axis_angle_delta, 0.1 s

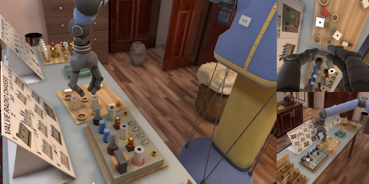R 905 -124 151, -3 0 -100, -97 -26 3, 22, tips 0 -23 177, 15 22 178, -15 22 178. Base. Camera 1090 616 651, -42 -72 -55, -89 46 8

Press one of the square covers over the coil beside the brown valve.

position: 2.1 -4.4 -1.2; rotation: -0.11 -0.38 -0.92 3.0; gripper: 2.2; thumb: 0.0 0.0 0.0; index: 0.0 0.0 0.0; middle: 0.0 0.1 0.0
base: 0.0 0.0 0.0
